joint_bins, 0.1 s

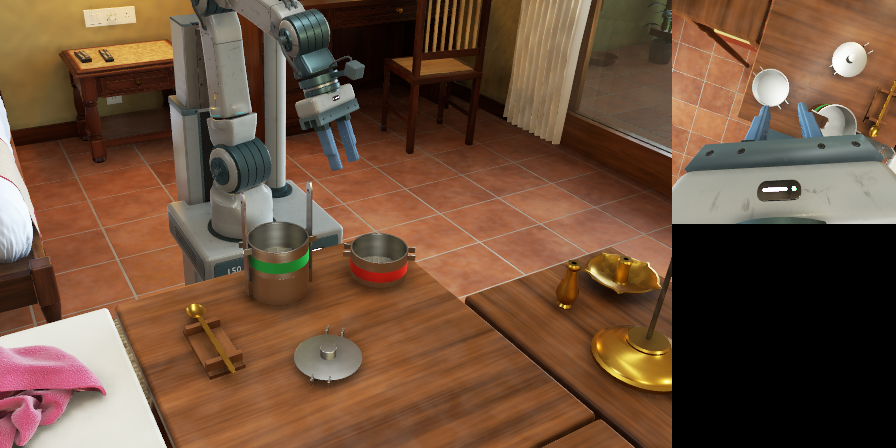R joints -16 -14 -12 112 7 59 -23, 443 67 1041, 37 16 -92, 41 -91 1, 40. Torso joints 330. Base. Camera 1378 -484 1530, -75 43 -50, 49 87 2

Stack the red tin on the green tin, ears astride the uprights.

127 133 141 126 120 122 155 92 128 128 128 128
